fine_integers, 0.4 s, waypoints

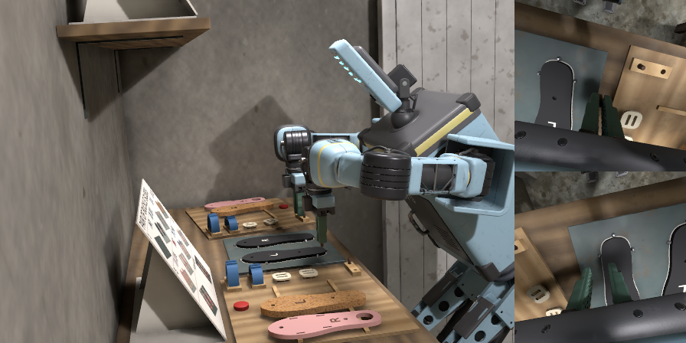R 426 -127 88, 1 1 -100, -4 100 1, 24. L 424 124 79, 0 0 -100, 0 100 0, 6. Base. Camera 793 1574 559, -14 -97 -19, -99 16 -6
42578,-12719,8762,-602,31339,84,2424,42368,12355,7949,4,-31408,-78,603,0,0,0

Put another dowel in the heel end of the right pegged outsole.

40385,-22701,8837,-240,31378,82,2423,46236,5120,6975,-1,-31456,-19,0,-10,-2,0
